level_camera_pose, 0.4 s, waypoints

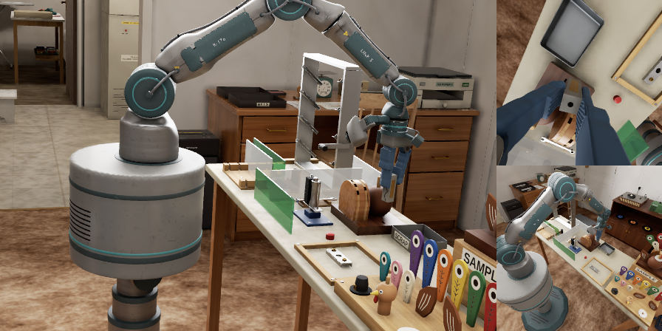R 405 504 1751, -2 100 0, -84 -1 -55, 22. Base. Camera 658, 2 26 96, 100 -7 0
R601626688498600500416499445022 B500500500

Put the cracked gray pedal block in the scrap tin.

R614638683499600500421500439015
